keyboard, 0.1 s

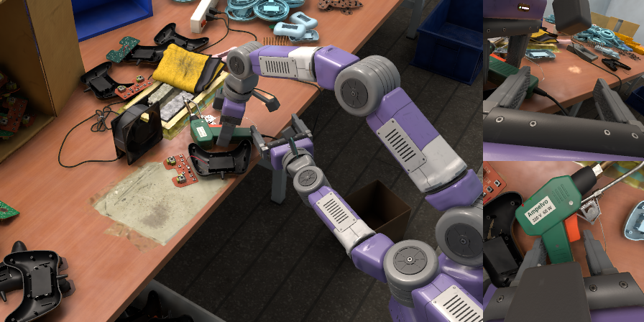R -36 1021 1131, -24 97 3, 6 -2 100, 58. L 84 995 1123, -33 7 94, 94 -7 33, 94. Camera 1043, 0 70 71, 100 0 0

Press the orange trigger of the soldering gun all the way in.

-
